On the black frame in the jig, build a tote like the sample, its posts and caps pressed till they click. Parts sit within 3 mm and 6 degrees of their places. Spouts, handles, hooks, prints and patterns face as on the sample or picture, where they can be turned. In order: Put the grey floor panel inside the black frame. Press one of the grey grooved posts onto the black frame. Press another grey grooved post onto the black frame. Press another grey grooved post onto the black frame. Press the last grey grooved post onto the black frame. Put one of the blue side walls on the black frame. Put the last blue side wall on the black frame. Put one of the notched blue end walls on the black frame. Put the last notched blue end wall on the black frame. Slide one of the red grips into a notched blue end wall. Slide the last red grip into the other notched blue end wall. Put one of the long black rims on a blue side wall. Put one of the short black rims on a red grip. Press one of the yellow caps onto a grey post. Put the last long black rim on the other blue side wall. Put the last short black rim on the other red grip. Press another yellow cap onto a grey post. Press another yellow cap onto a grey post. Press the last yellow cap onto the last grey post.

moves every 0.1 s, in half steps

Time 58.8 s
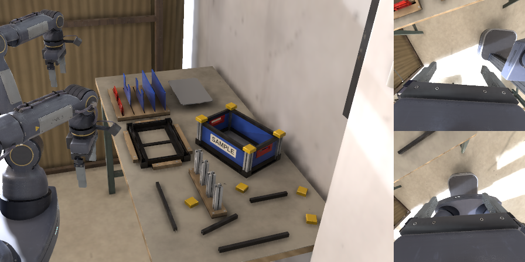C533 R434702497500600500499500400110e396635428 L375701635500600500499500400110e349638561

R498500498 L498498498
B500502501
B502507503
B504515505
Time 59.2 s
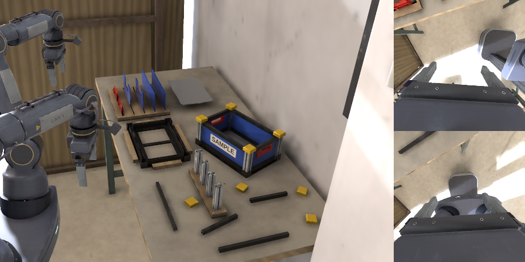C533 R434702499500600500499500400110e397635430 L375700636500600500500500400110e349638562

B505522507
B506529510
B508536513
B509542515
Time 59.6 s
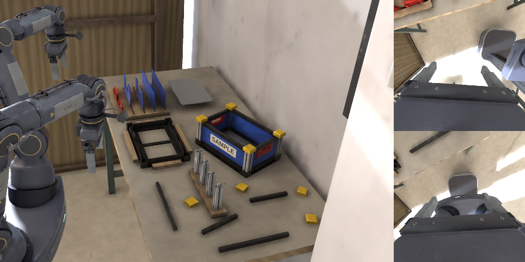C533 R437702515500600500503500400110e401635443 L373700651500600500503500400110e350638574

B510548517
B511552519
B512557520
B513560521
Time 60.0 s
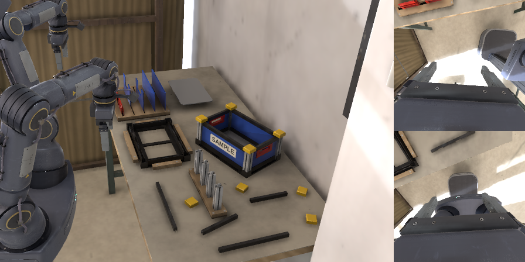C533 R440702544500600500509500400110e408635469 L368701675500600500509500400110e349638596

B513564523
B514566524
R498498500 B514568524
B514569524
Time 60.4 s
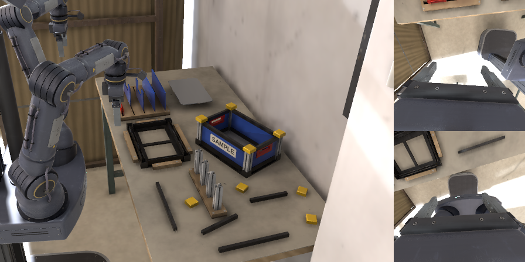C533 R442702580500600500516500401110e416635502 L361701705500600500516500401110e348638625

B514569525
B515569525
B514565523
B514565523
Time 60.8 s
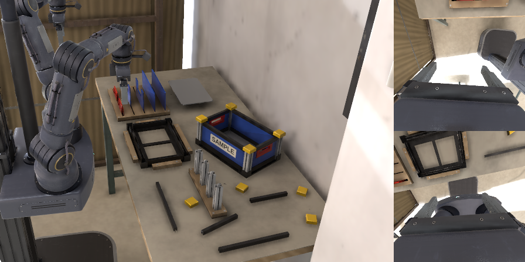C533 R441702611500600500522500403110e420635536 L352701731500600500522500403110e343638654

B513563523
B512559521
B511553519
B510547517
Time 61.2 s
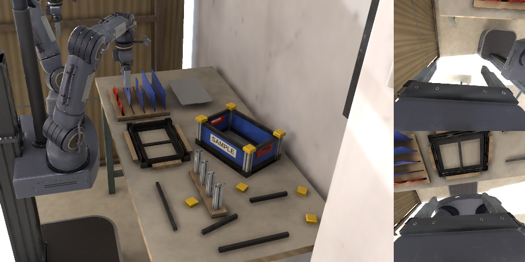C533 R438702646500600500529500404110e422635566 L340701759500600500529500404110e338638678

B510543515
B508537513
B507531511
B505524509
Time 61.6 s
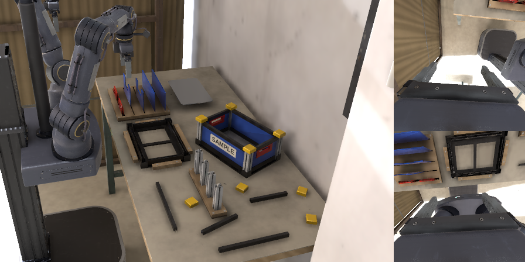C533 R435702664500600500533500406110e423635585 L333701774500600500533499406110e334638694

B504517506
B502509503
hold
hold
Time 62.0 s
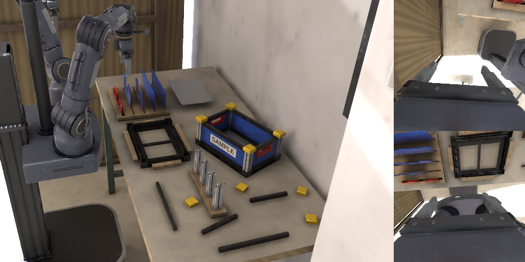C533 R434702668500600500534500406110e423635591 L331701777500600500534500406110e332638699

hold
hold
hold
hold
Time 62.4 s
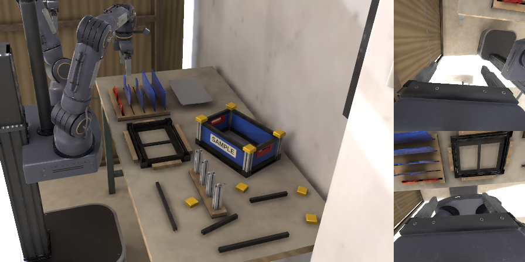C533 R434702668500600500534500406110e423635591 L331701777500600500534500406110e333638699

hold
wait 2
R501498494 L499498496
R499498494 L499496494
hold
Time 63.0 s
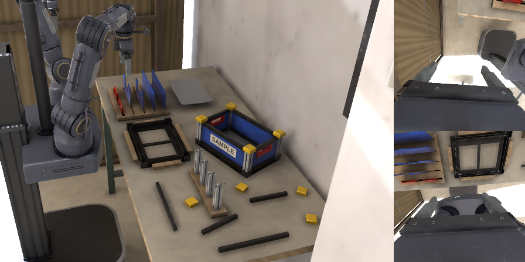C533 R434702668500600500534500406110e423635591 L331700777500600500534500406110e332638699

hold
hold
R511510504500500500460 L515506499500500500460
R524522515500500500460 L533514498500500500460
R543542529500500500460 L559524500500500500460
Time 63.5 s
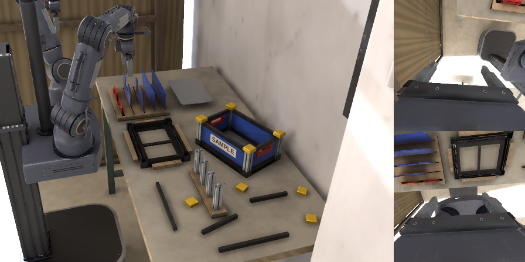C533 R436703669500600500534500406110e424636593 L333702777500600500534500406110e333637699

R560556538500500500460 L579534502
R569566544500500500460 L591542502500500500460
R568566546502500500460 L593542502500500500460
R568566546502502500460 L595542503500500498460
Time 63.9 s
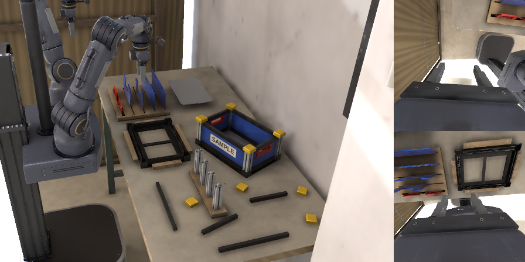C533 R448716678500600499534500406056e433641605 L351710777500600499534499406070e337637703

R566564546500502498460 L596542501500500498460
R566564546500500498466 L592542500502502500460
R568566548 L594542500502502500466
R566566546 L593540502500500498500
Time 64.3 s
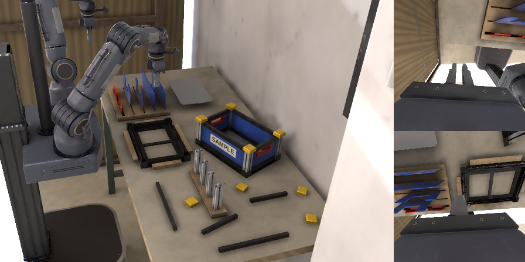C533 R464731689500600499533499406000e443651619 L372720779499600500533500406013e347636710

R564566545 L591540502
R564564545 L591542502
R564564545 L591542502
R564566545 L591540502
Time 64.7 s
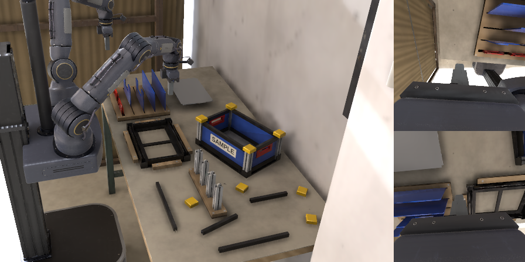C533 R480748701500600499533499406000e451666632 L395731780500600500534500406000e362637718

R564568545 L596542501
R561564543 L593542502
R552558537 L593542502
R534542523 L593542502
